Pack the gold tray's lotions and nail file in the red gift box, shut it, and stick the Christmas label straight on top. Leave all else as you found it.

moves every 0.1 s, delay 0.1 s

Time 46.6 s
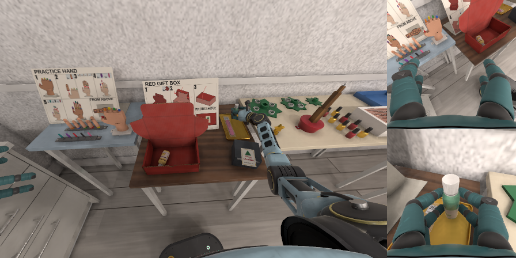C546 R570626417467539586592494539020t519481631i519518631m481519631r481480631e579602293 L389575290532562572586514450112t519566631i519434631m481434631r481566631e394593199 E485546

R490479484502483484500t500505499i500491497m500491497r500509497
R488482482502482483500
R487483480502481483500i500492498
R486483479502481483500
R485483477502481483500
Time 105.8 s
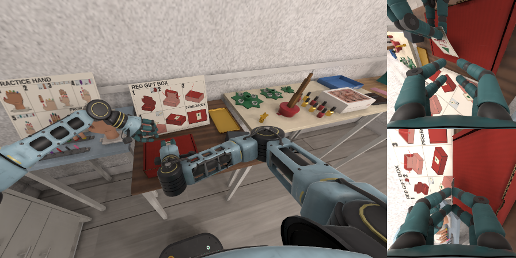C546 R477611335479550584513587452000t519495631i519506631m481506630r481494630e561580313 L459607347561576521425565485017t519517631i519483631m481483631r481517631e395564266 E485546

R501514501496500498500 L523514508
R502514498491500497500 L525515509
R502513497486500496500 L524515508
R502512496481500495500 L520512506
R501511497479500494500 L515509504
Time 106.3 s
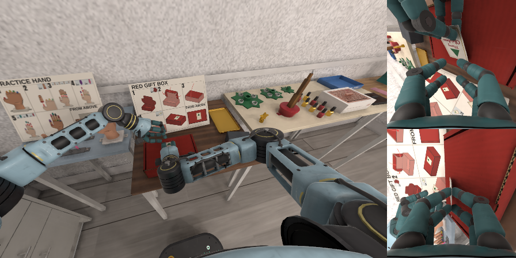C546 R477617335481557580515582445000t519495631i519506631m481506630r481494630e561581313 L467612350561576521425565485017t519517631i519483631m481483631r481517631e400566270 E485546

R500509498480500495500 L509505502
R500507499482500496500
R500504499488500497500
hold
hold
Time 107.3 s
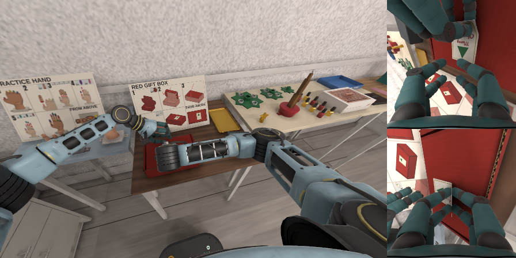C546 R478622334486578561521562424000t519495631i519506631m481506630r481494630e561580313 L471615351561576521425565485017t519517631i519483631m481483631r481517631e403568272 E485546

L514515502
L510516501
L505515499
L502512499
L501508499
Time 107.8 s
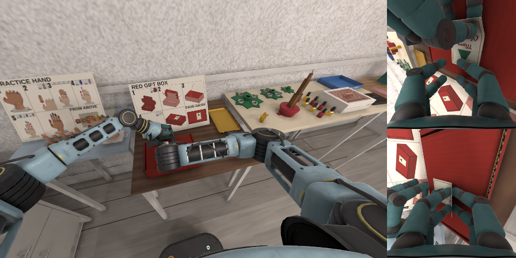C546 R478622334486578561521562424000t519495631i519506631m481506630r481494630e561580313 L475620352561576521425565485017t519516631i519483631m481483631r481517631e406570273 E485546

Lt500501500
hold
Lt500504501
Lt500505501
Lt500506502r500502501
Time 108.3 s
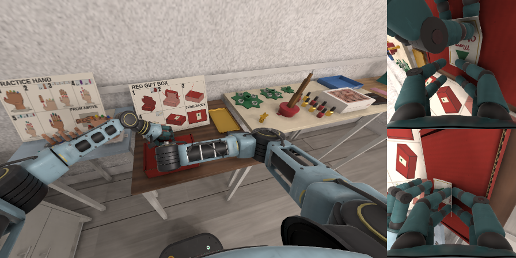C546 R478622334486578561521562424000t519495631i519506631m481506630r481494630e561580313 L474622353561576521425565485014t519514630i519483631m481483631r481516630e406571273 E485546

Rt500505498i500494498m500495498r500505498
Rt500501500i500501500m500501500r500501500 Lt500507502r500503501
Rt500498500i500502500m500502500r500498500 Lt500507502
Rt500496500i500504500m500504500r500496500 Lt500508502
Rt500490500i500508500m500508500r500491500 Lr500503501
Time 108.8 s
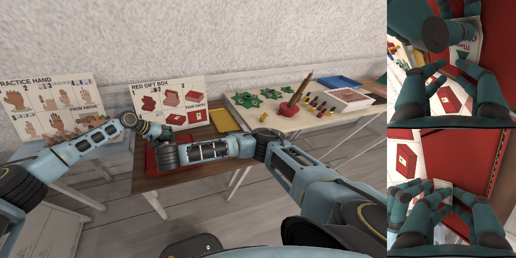C546 R478622334486578561521562424000t519493631i519508631m481508631r481492630e561581313 L474621353561576521425565485015t519514630i519483631m481483631r481516631e406571274 E485546

Rt500492500i500509499 Lt500509502
Ri500508499m500505500r500496500 Lt500509503
Ri500506499 Lr500503501
R501499498r500500501 Lt500510503
R501498497
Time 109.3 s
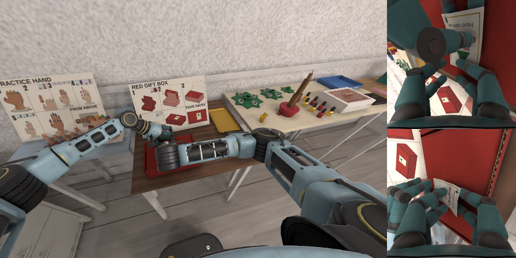C546 R478622334486578561521562425015t519485631i519516630m481515631r481485630e561580313 L475621353562576521425565485016t519515630i519483631m481483631r481517631e406571273 E485546

R502497496i500502501
R503496494 Lt500511503r500503501
R504496490
R505496486 Lr500502501
R506496482499500499500i500502501 L497497499t499511503e498494501
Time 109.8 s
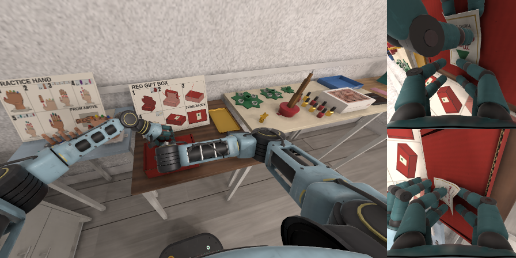C546 R478621333485578561521562425015t519485631i519516631m481515631r481485631e561580313 L475621353562576521425565485016t519516631i519483631m481483631r481517631e406571273 E485546

R506495481496500499500 L491486501t499512503e496490501
R504493485491500498500 L479476500r500501500
R501490494485501497500i500499500 L465468497r500499499
R497490503480501496500 L453467492t500495499
R495492512477501495500 L445470486500500501500t500491498
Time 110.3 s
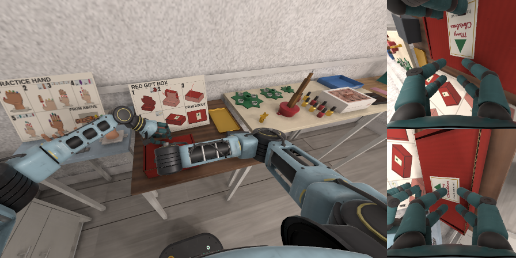C546 R479618327487585552522553418016t519485631i519517632m481515631r481485631e560580313 L467614352561576521425564485028t518527634i519483631m481483631r481518631e400566270 E485546

R494497519476500495500 L443473480501500503500t500491498
R494500524476500495500 L445475472502499507500e467483466
R494503527476500495500i500499500 L452476463503499512500
R493504528476500494500 L460478454504498517500
R494508524480500495500 L466479448505497520500
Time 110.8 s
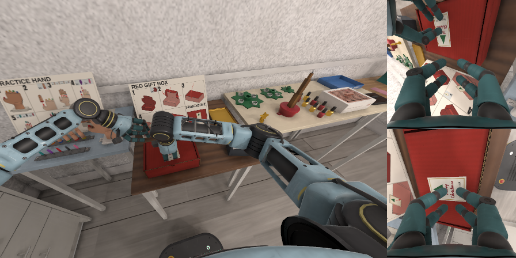C546 R477618335495598521524521405014t519485631i519516631m481515631r481485631e553576314 L446603343554580525420558486018t518517632i519483631m481483631r481517631e387559255 E485546

R496514516486500497500 L470481446505497521500
R499515509492500499500 L475483450505497520500
R501511504 L481486459504498517500
L487490471503499512500
L493494484
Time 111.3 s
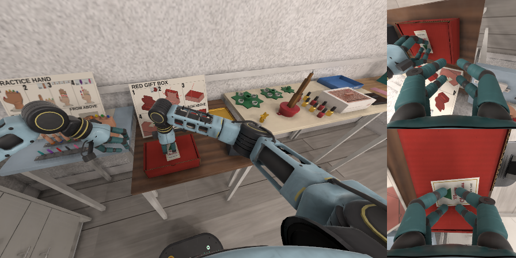C546 R476622341499600503525504403014t519485631i519515631m481515631r481485631e548576314 L434597324530589533408537486018t518517631i519483631m481483631r481517631e379553239 E485546

L498497493500500503500
hold
hold
hold
hold
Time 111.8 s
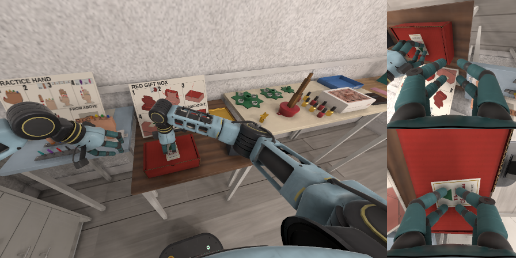C546 R476623341499600504525504403014t519485631i519515631m481515631r481485631e548576314 L433596322527590534407533486018t518517631i519483631m481483631r481517631e379553238 E485546

hold
L502499499
hold
Ri500500499
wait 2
R504498498500497500500
R506496496500494500500i500500501
R507498495500493500500
R506501496500494500500 L502499499
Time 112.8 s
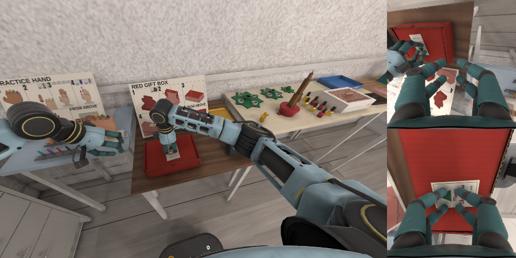C546 R477622340499600504529504404014t519485631i519515631m481515631r481485631e550576314 L433596321527590534407533486018t518517631i519483631m481483631r481517631e379553237 E485546

R505503497500496500500
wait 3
Ri500501500
hold
hold
Ri500501500
Rr500499500
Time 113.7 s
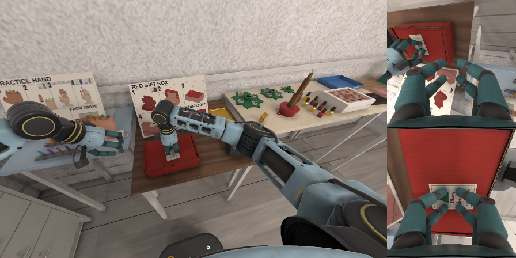C546 R478623340499600504533504406013t519485631i519515631m481515631r481486631e551577314 L433595321527590534407533486018t518517631i519483631m481483631r481517631e379553238 E485546

R501500499500501500500
R500500499500503500500
R500501499500504500500i500501500
R500501499500504500500
R500500499500504500500r500499500
R499500499500504500500
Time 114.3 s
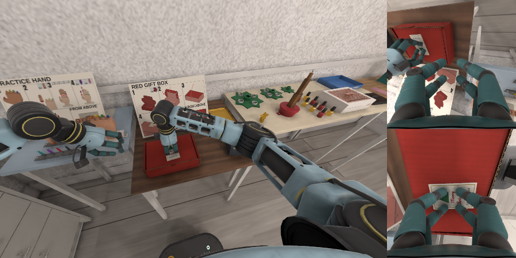C546 R477623340499600504528504404014t519485631i519515631m481515631r481485631e550577314 L433595321527590534407533486018t518517631i519483631m481483631r481517631e379553238 E485546

R499501499500504501500
R500501499500503501500
Rr500499500
R501501499500501500500t500501500
Ri500500501
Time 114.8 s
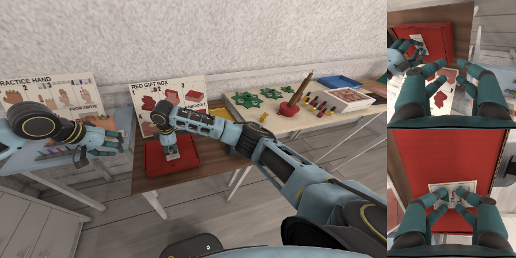C546 R477623340499600504525504403014t519485631i519515631m481515631r481484631e550577314 L433595321527590534407533486018t518517631i519483631m481483631r481517631e379553238 E485546

hold
Rr500501500
R501501499t499493500i500507501m500506501r500494500
R501502499500499499500t500481500i500522500m500518500r500482500 L501500500
R502503499500497498500t500475500i500532499m500523500r500477500
R503504499500495498500t500477499i500533498m500524500r500480500
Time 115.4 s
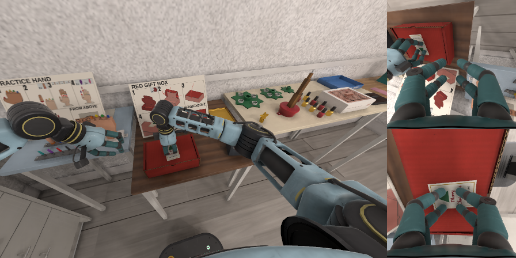C546 R477623340500600504525504403033t518474631i519523631m481523631r481476631e549577314 L433596322527590534407533486018t518517631i519483631m481483631r481517631e379553238 E485546

R503504499500495499500t500490499i500526497m500520499r500484499
R503504500501495500500t500498500i500506499m500517499r500487499
R503504500501495500500t500502500i500494501m500513499r500489499
R503504500i500490502r500493500
Rt500501500i500492501m500506500r500502500
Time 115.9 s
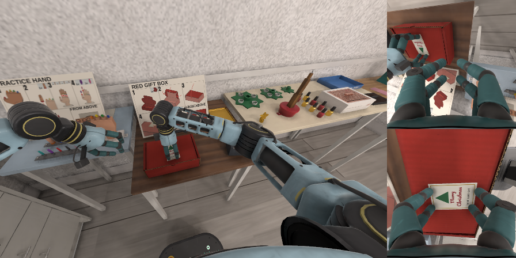C546 R477623340500600504531504405069t518460631i519545630m481544630r481456630e550577314 L433596322527590534407533486018t518517631i519483631m481483631r481517631e379553238 E485546

Rt500503500i500495501m500494501r500507501
R502504500t500507500i500490501m500484501r500513501
R502504500500500500500t500511500i500485500m500478500r500517500
R502505500499500500500
R502505501499500499500t500506499i500487499m500484499r500513499
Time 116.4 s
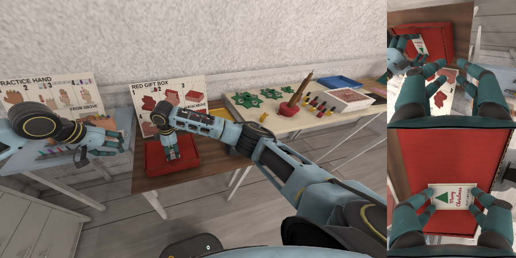C546 R477623340500600504532504405060t518465631i519542631m481542631r481459631e550577314 L433596322527590534407533486018t518517631i519483631m481483631r481517631e379553238 E485546

Rt500501500i500492500m500489500r500510500
Rt500499500i500494500m500491500r500507500
R502505501501500500500t500496501i500497500m500493500r500506500
R502505501502500500500i500498500m500495500r500504500
R502505501503500500500t500495500i500499500m500496500
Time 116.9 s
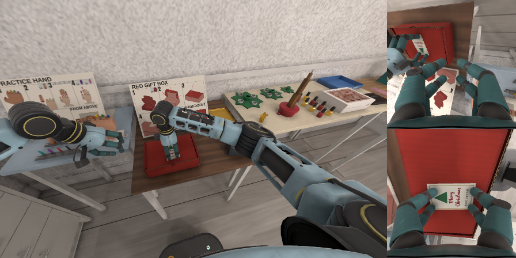C546 R477623340500600504532504405058t518467631i519541631m481541631r481459631e550577315 L433596322527590534407533486018t518517631i519483631m481483631r481517631e379553239 E485546

R502505501503500500500t500495500r500503500
Ri500500501m500497500r500501500
Rt500498500i500497500m500497501r500501500
hold
Ri500496500m500496501
hold
R504498501t500495501i500500501m500500502r500496501
R506486501r500495500
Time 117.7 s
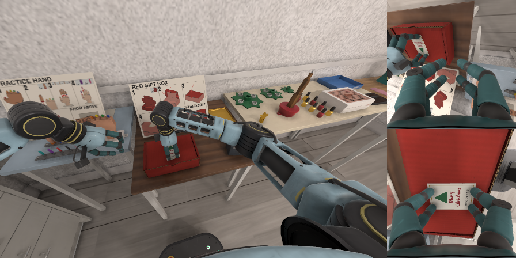C546 R477623340500600505532505405064t518461631i519541631m481541630r481461631e550577314 L433596322527590534407533486018t518517631i519483631m481483631r481517631e379553238 E485546

R517474502505500501500i500501501r500496500
R531464502508500503500t500499500i500501500m500501501
R546464501511501504500i500501500m500501500r500500499
R558468502512502504500m500501499r500501500
R563474502513503504500
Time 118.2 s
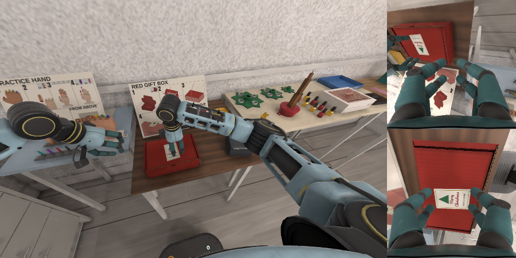C546 R488613340497599514531515406069t518457632i519542631m481542632r481457631e565574315 L433596321527590534407533486018t518517631i519483631m481483631r481517631e379553237 E485546

R566476503514503505500
R565478503514503505500
R565478502514503505500
R558480502512502503500
R548484501510502502500
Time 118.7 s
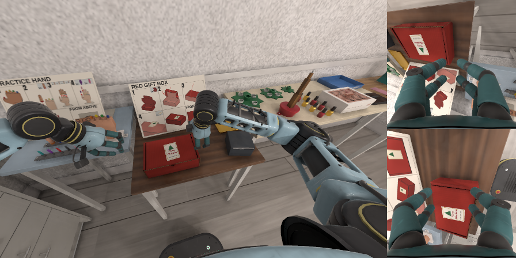C546 R513603342490594534525535410069t518457631i519542632m481543631r481457631e593571307 L433596322527590534407533486018t518517631i519483631m481483631r481517631e379553237 E485546

R533489501507501502500
hold
hold
hold
R501499499
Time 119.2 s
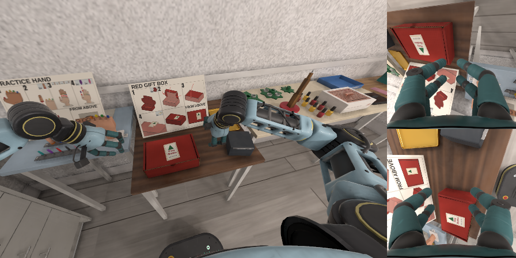C546 R523600343489590541523543413069t518457631i519542632m481543631r481457631e601569302 L433596322527590534407533486018t518517631i519483631m481483631r481517631e379553238 E485546

hold
hold
hold
hold
hold
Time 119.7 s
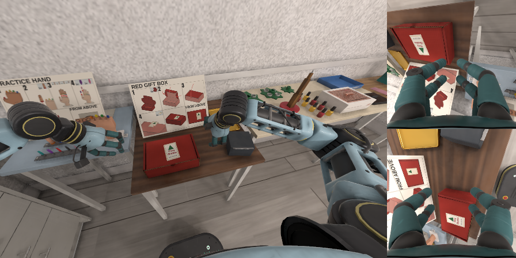C546 R523600343489591541523542413069t518457631i519542632m481543631r481457631e601568302 L433596322527590534407533486018t518517631i519483631m481483631r481517631e379553238 E485546

hold
hold
hold
hold
hold
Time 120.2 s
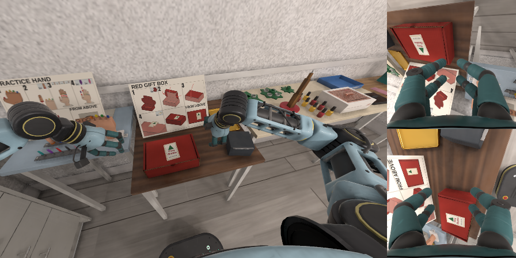C546 R523600343489591541523542413069t518457631i519542632m481543631r481457631e601568302 L433596322527590534407533486018t518517631i519483631m481483631r481517631e379553238 E485546

done
